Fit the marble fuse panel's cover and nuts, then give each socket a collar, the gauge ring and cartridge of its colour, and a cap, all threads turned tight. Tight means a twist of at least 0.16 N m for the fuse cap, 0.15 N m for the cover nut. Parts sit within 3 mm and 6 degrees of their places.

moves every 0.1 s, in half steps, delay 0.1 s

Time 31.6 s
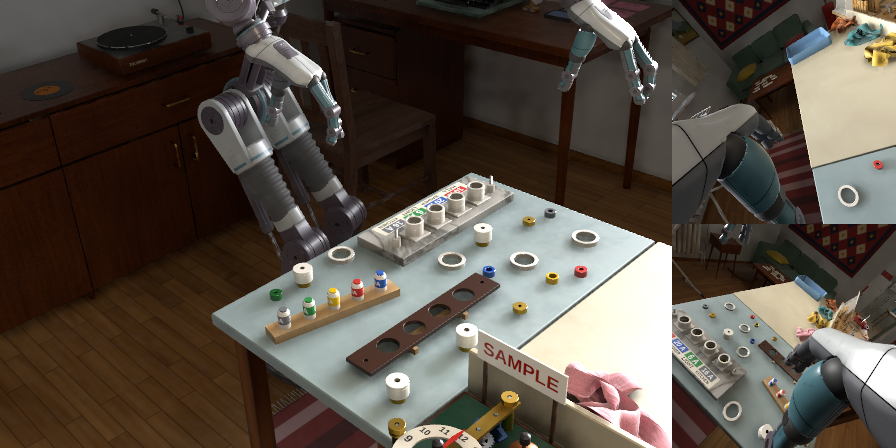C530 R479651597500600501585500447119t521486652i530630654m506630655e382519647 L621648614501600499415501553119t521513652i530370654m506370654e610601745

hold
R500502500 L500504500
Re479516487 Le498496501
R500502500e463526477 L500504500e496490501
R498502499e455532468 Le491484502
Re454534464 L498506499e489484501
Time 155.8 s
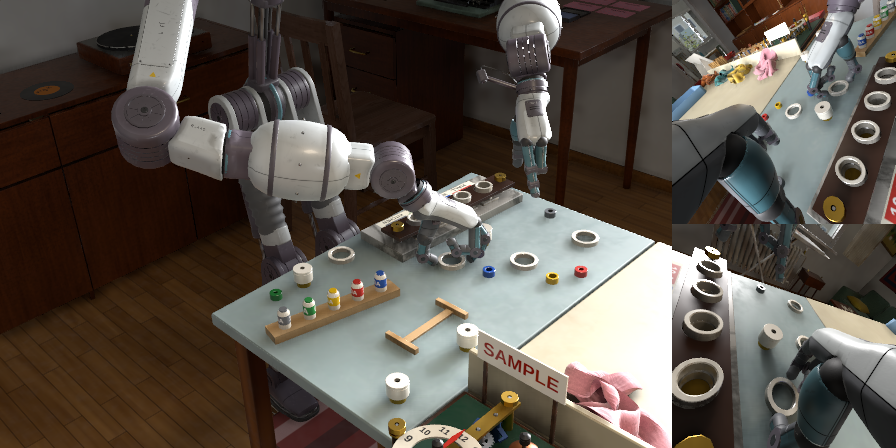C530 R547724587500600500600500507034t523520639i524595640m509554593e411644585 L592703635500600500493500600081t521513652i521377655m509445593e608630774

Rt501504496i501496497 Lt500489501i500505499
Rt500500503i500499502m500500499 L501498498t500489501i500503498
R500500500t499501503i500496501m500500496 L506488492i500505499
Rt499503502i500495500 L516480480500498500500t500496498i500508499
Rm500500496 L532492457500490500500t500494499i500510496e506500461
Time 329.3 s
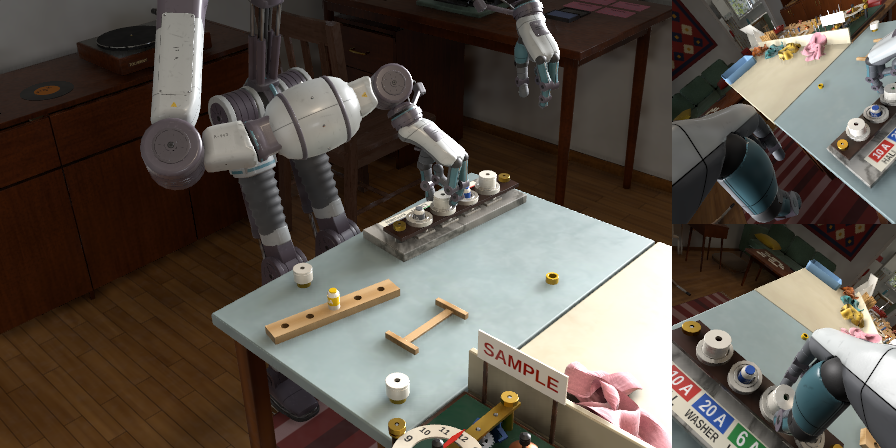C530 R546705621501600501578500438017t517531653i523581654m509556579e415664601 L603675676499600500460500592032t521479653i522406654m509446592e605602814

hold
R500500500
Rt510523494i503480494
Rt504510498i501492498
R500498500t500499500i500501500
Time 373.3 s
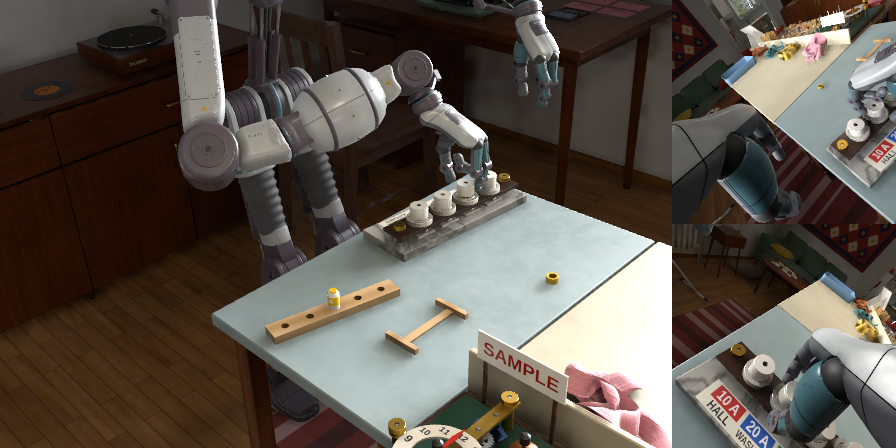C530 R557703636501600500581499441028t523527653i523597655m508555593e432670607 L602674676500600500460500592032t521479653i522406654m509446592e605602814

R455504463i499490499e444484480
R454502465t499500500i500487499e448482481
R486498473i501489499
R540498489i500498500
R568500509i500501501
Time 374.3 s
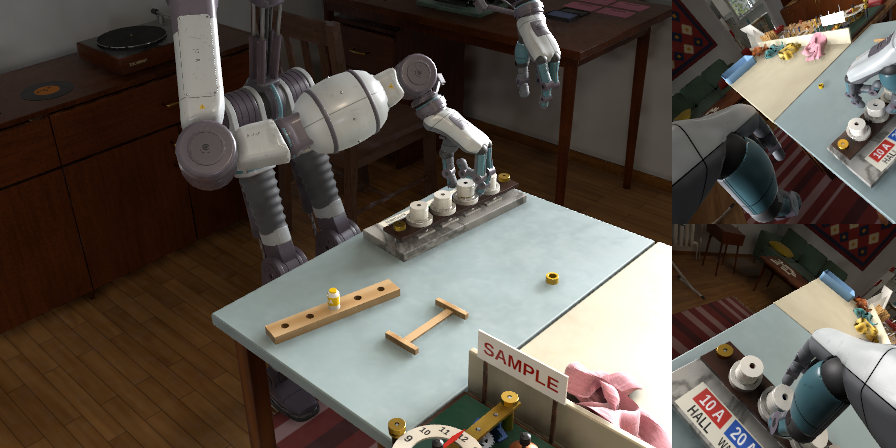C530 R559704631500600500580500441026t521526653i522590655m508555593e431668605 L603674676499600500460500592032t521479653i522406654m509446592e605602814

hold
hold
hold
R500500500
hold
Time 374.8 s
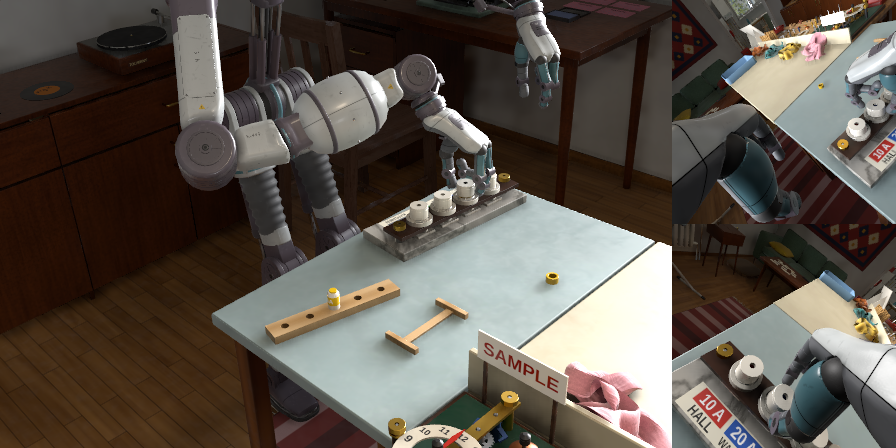C530 R559704631500600500581500441026t521526653i522590655m508555593e431669605 L603674676499600500460500592032t521479653i522406654m509446592e605602814

hold
hold
R509502530
R511502553e526514519
R493502531e503504505
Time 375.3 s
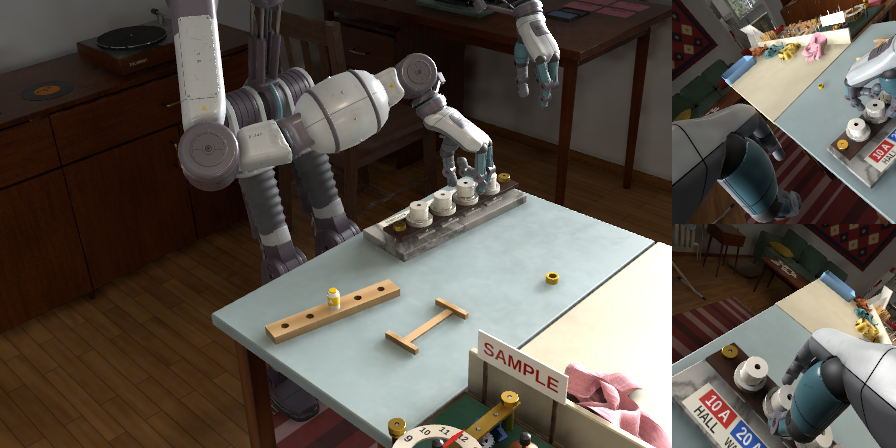C530 R560704635500600500581500441026t521526653i522590655m508555593e432669606 L603674676499600500460500592032t521479653i522406654m509446592e605602814

R471500484
R455500463
R450502460i499497500
R451502462i499490499
R465500464i500488499
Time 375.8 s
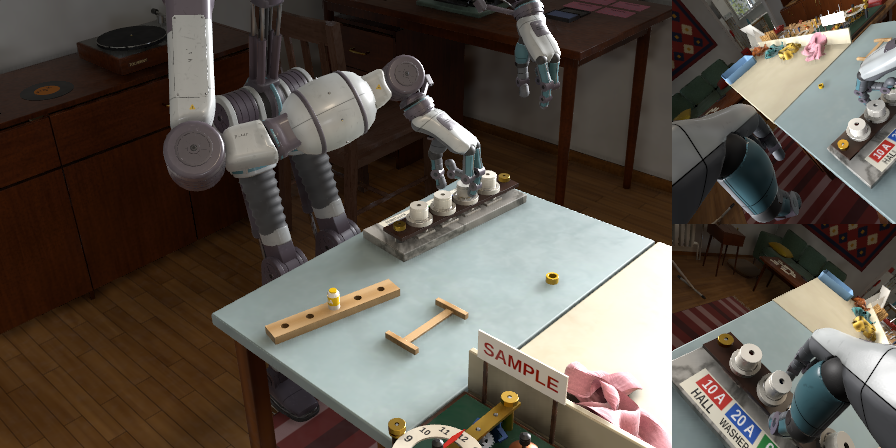C530 R552704631500600500581500441029t521526653i521596655m508555593e425668605 L603675676499600500460500592032t521479653i522406654m509446592e605602814

R516500464e507486485
R565502470i500499500e555494493
R572502497i500502500e567504506
R554502523e557512515
R542500537e550514520
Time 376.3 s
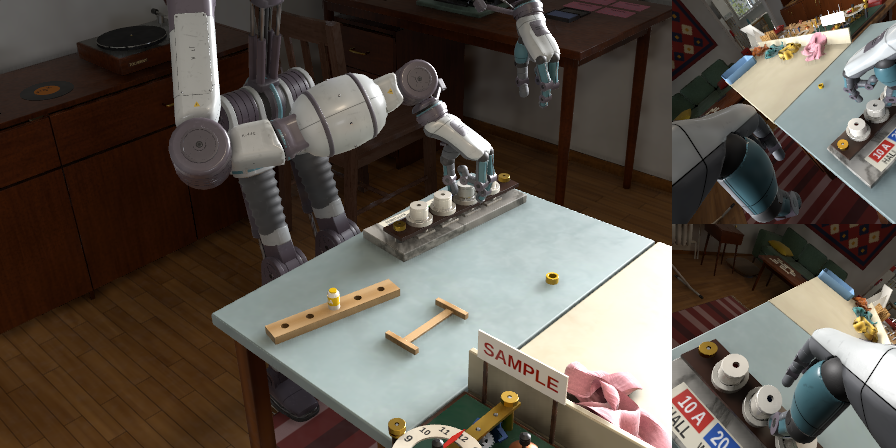C530 R560705625499600500581501441028t518524653i522589654m508555593e429666603 L603675676499600500460500592032t521479653i522406654m509446592e604602814

R544498541t508505500e554514523
R550498540t512511500
R541500538t512518499
R489502535t506515499
R436504528t500503500
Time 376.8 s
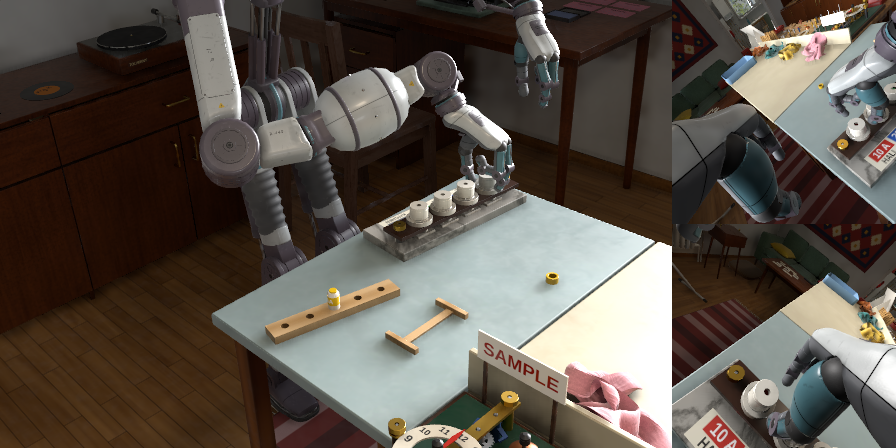C530 R570704636500600500581500441025t524527653i522590654m508555593e442669608 L603675676499600500460500592032t521479653i522406654m509446592e604602814

R426500502t497498500e436498487
R443496475t496496500
R455500463
R456504462
R454504465t499499500i499489499
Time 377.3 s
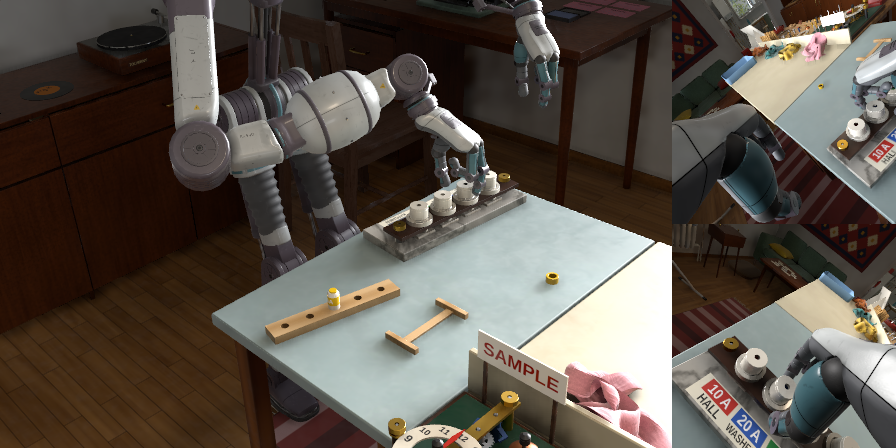C530 R555704633501600500581499441030t522527653i522599655m508555593e428669605 L603674676499600500460500592032t521479653i522406654m509446592e604602814

R464500468i500488499
R512498482i500494500e510490490
R558500498i500500501
R561502516
R538502526499494502500i500502500
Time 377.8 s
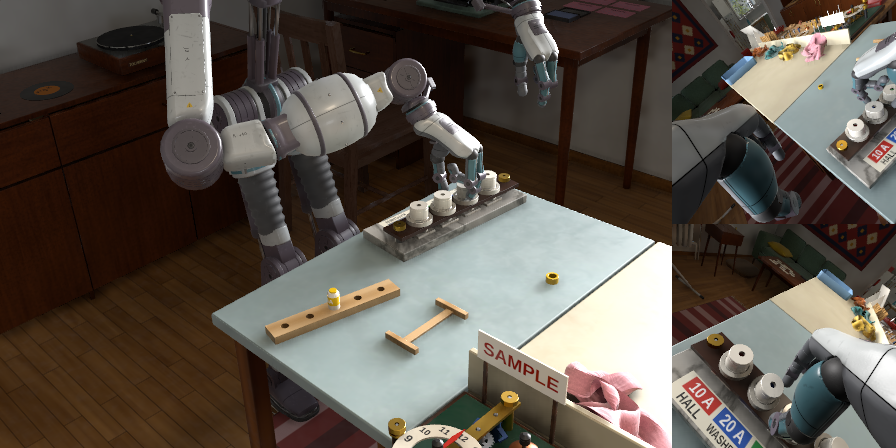C530 R556704628500600500581500441026t521526653i522589655m508554593e425666603 L602674676500600500460500592032t521479653i522406654m509446592e604601814

R515498520498468499500
R501496506501440498500
R495498496501424498500e470434435
R498500496501426498500
R503500497503454500500
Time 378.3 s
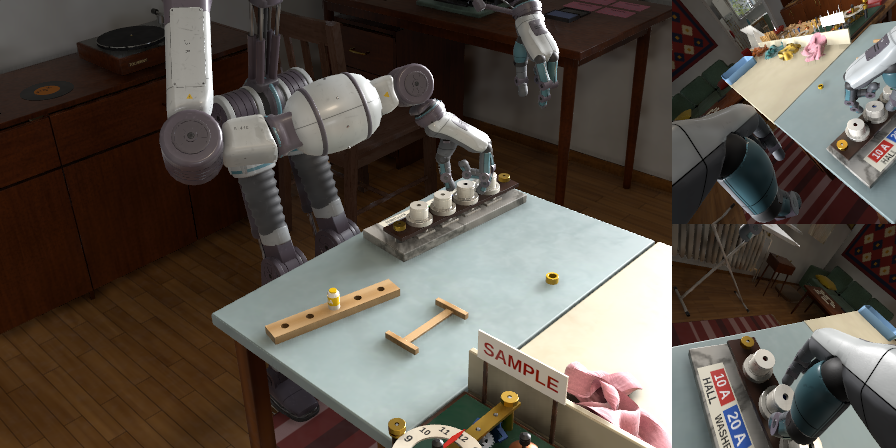C530 R559705631500600498598500481026t521526653i522590655m508555593e427660597 L602674676500600500460500592032t521479653i522406654m509446592e604602814

hold
hold
R497498500501500498500
hold
Rt500501500i500498500
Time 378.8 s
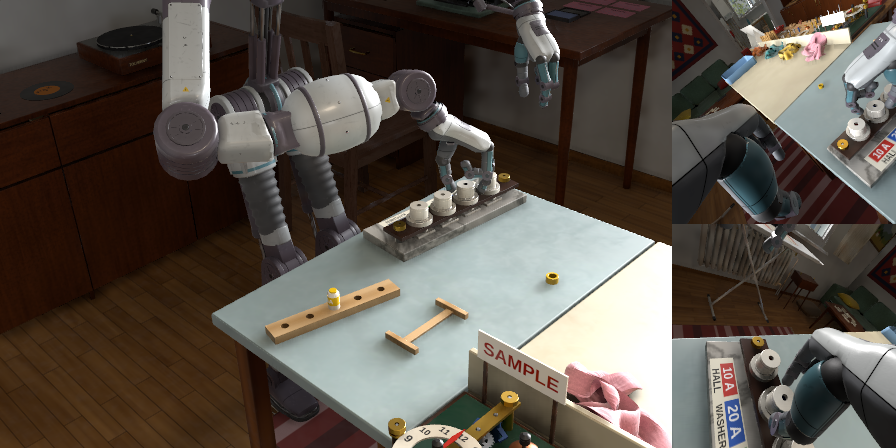C530 R559704631500600500600500494026t521526653i522590655m508555593e426655592 L603674676499600500460500592032t521479653i522406654m509446592e605602814

Rt500504500i500495500
R500502500
Rt500504500i500495500
Rt500498500i500495500
Ri500495500
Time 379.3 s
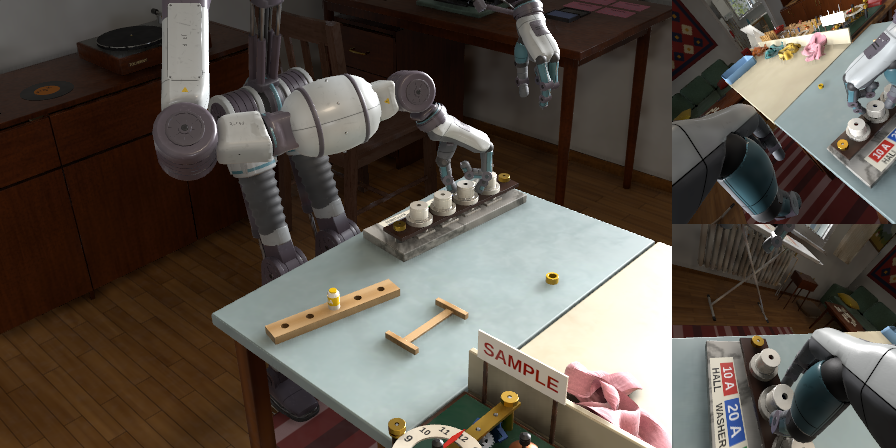C530 R559705631500600500600500494021t521529653i523585655m508555593e425655592 L603674676499600500460500592032t521479653i522406654m509446592e605602814

Rt500499500i500499500
Rt501510499i501491498m500500499
Rt502520496i503482495m500499496
Rt502526494i504475492
Rm500500496
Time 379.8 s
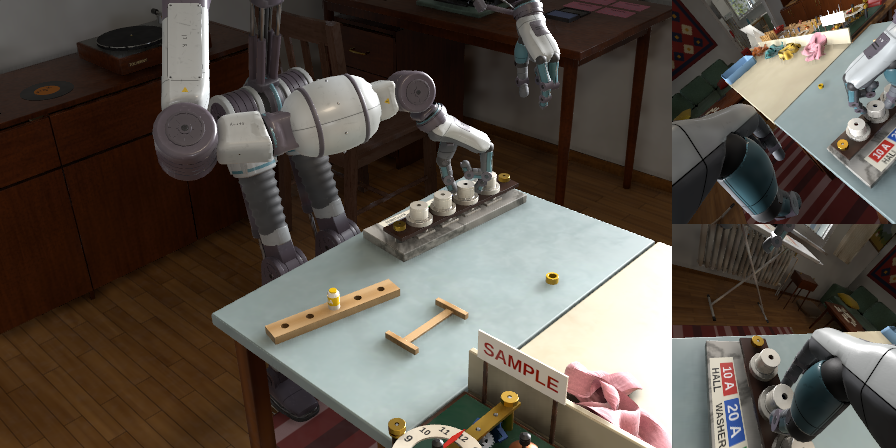C530 R559705631500600500600500494017t521530653i523582655m508554590e425655592 L603674676499600500460500592032t521479653i522406654m509446592e605602814

Rt502525493i504475491m500500496
Rm500500496
Ri504475492m500500496
Rm500500496
hold
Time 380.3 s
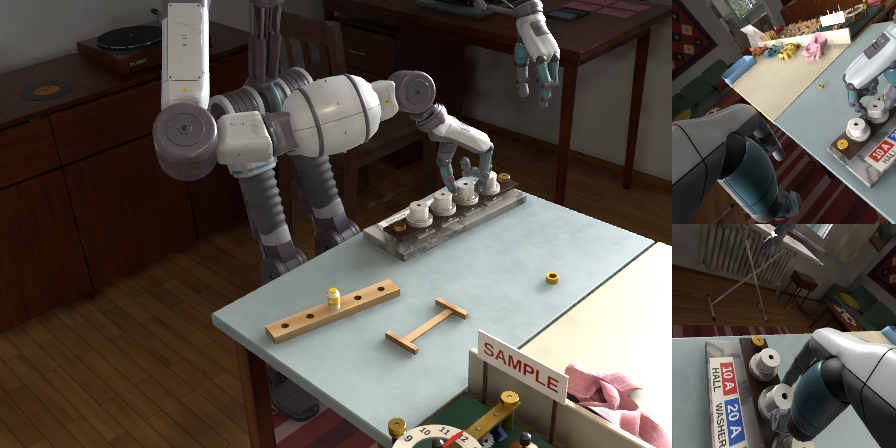C530 R559705631500600500600500494017t521531653i523581654m509554584e425655592 L603674676499600500460500592032t521479653i522406654m509446592e605602814

Rm500500496
hold
hold
Rm500501498
R500500500500502500500
R500500500500522500500
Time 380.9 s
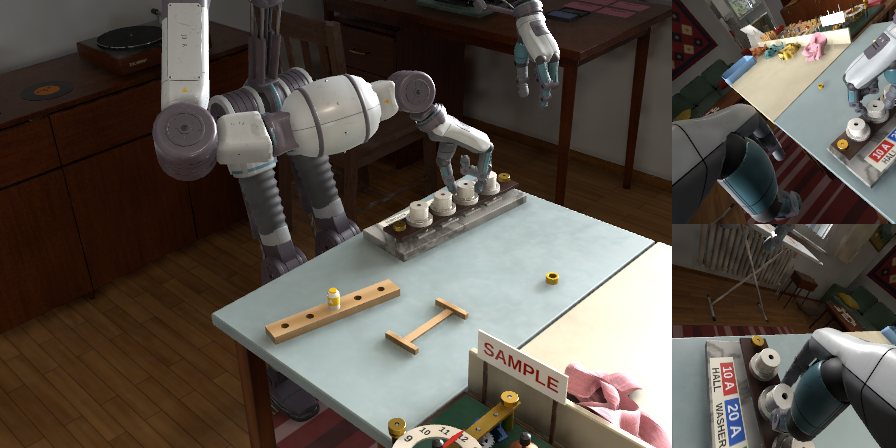C530 R559705631500600500600500494017t521531653i523582655m509554580e425655592 L603674676499600500460500592032t521479653i522406654m509446592e605602814

R500500500500544500500
R500500500500554500500
R498500499499556502500e520542542
R498500499499558502500
R498500499497558500500t507525493m500501500
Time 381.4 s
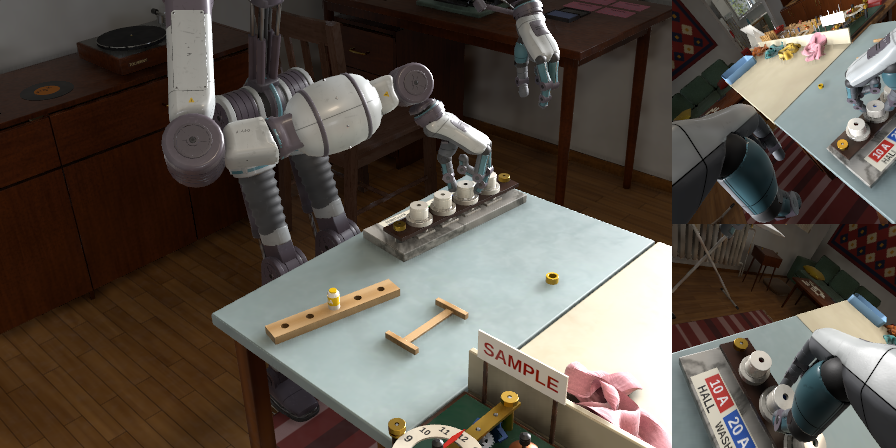C530 R559705631500600501591500459017t518531653i523581655m509555579e427663600 L603674676499600500460500592032t521479653i522406654m509446592e605602814

R497500500497558500500e539540547
R497500500499554502500t510525493
R500500500500492500500
hold
Rt512526493i503477492
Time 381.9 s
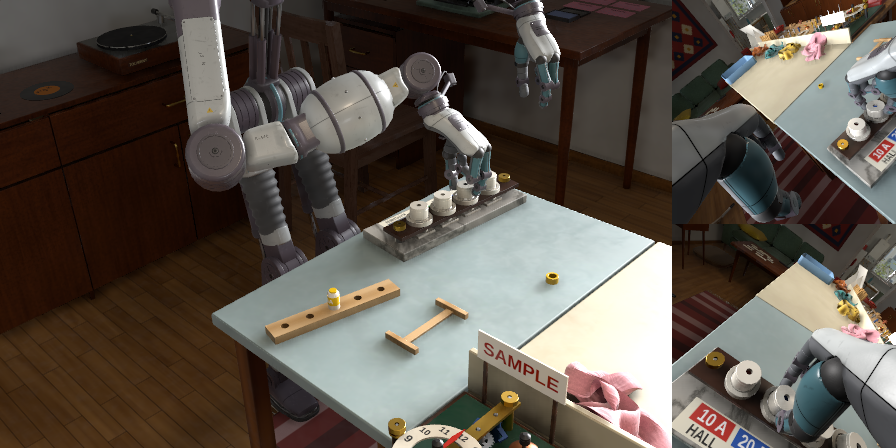C530 R560705631501600501572500431017t515531652i523580654m509556578e432671608 L603675676499600500460500592032t521479653i522406654m509446592e605602814

hold
hold
R499500502500514500500
R499500502500526500500
R499500502500530500500
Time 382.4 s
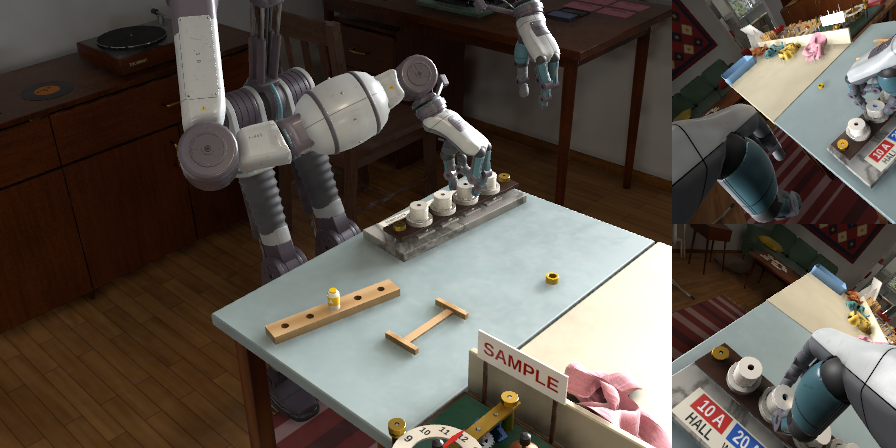C530 R559705631501600501574500433017t518531652i523581654m509556578e432670608 L603674676499600500460500592032t521479653i522406654m509446592e605602814

R500500500500492500500t512526493
hold
Rt514526493
hold
hold
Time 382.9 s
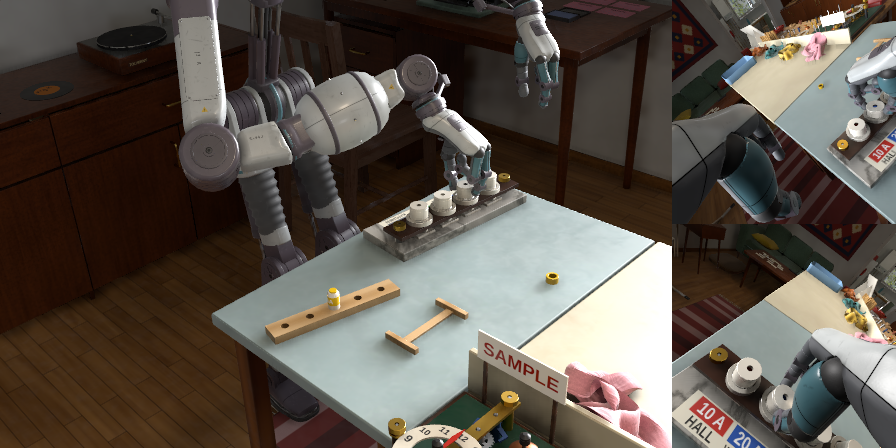C530 R559705631502600501574499432017t518531653i523580654m509556578e432671609 L603674676499600500460500592032t521479653i522406654m509446592e604602814

R499498502t507516497i502486496
R499496502t501503500i500498500
R500490500t500499500i500501500
R498480499
R493466497500498500500t501499500e500486484
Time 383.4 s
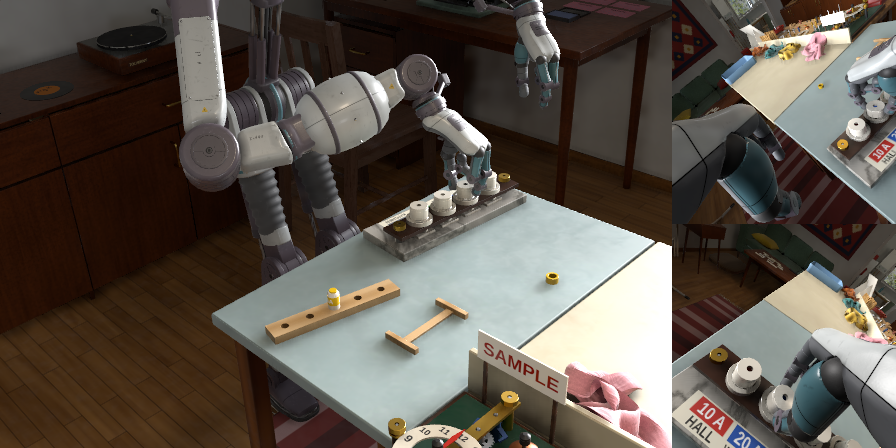C530 R559704631501600501573500432019t517529653i523582655m509556578e432671609 L603674676499600500460500592032t521479653i522406654m509446592e605602814

R484456492500494500500i500500499e490478474
R467444481499486502500t501496500i500504500m500500501e470466460
R451434471500478503500t502494500i499509500m500499506
R445424463500472503500t502493500i498510500m500500507
R442426463502472501500t502496500m500500507
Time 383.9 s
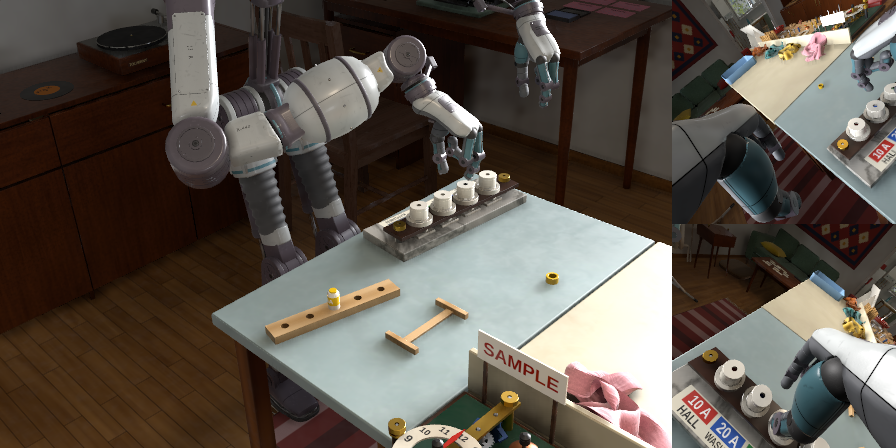C530 R553691627501600500580499439025t518526653i523586654m509556580e426664601 L603674676499600500460500592032t521479653i522406654m509446592e604601814

R448436468502478501500t502498500i499504500m500500507
R458448476502484501500m500499506
R473464483499490502500m500499505e472466475
R485478490m500500502e485478483
R494490495502500501500m500500502
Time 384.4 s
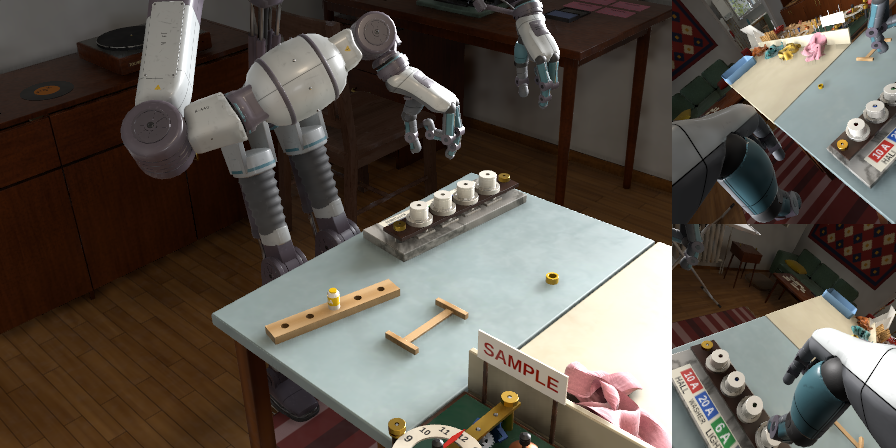C530 R540676620500600500589500455032t521522653i521594654m509555591e413652590 L603674676499600500460500592032t521479653i522406654m509446592e605602814

hold
hold
hold
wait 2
R498500499
hold
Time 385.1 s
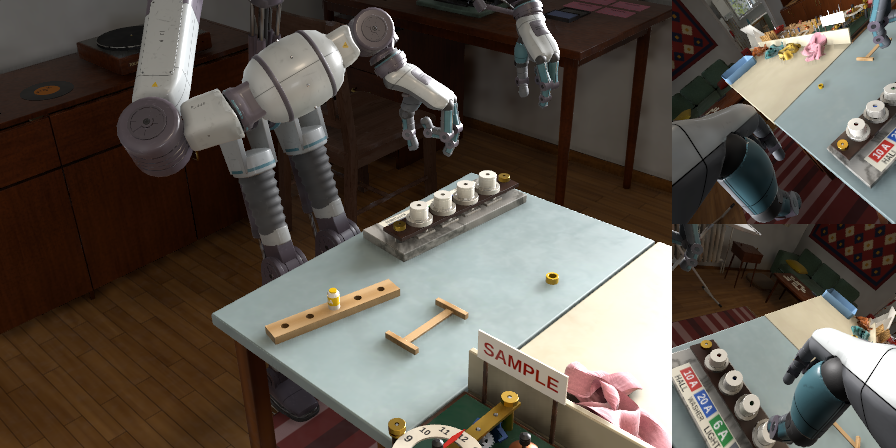C530 R540674619500600500589500455032t521522653i521594654m509555593e412650589 L603674676499600500460500592032t521479653i522406654m509446592e605602814

hold
hold
hold
hold
hold
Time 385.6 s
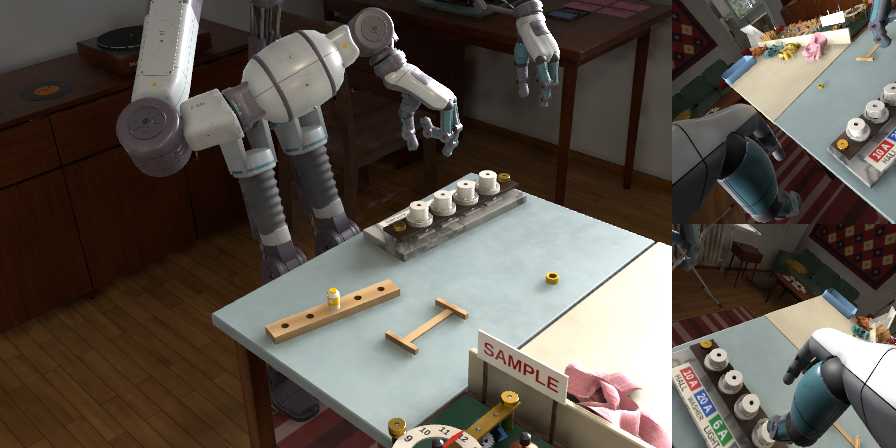C530 R539674619500600500589500455032t521522653i521594654m509555593e412650589 L603674676499600500460500592032t521479653i522406654m509446592e605602814

hold
hold
hold
hold
hold
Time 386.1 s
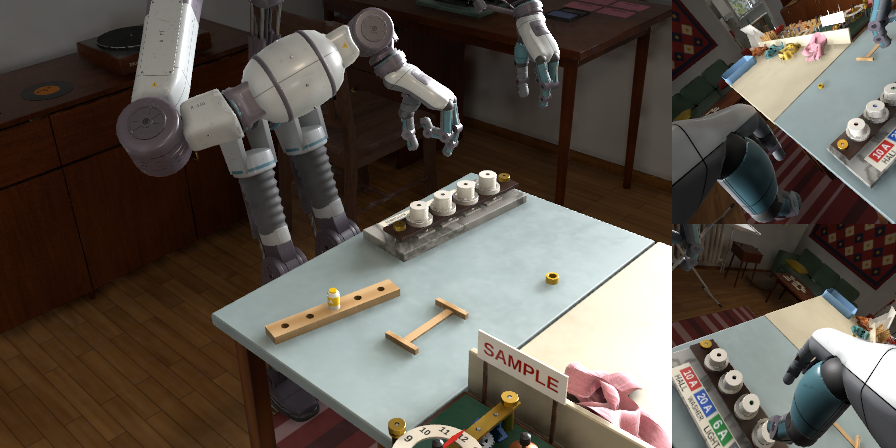C530 R539674619500600500589500455032t521522653i521594654m509555593e412650589 L603674676499600500460500592032t521479653i522406654m509446592e605602814

done
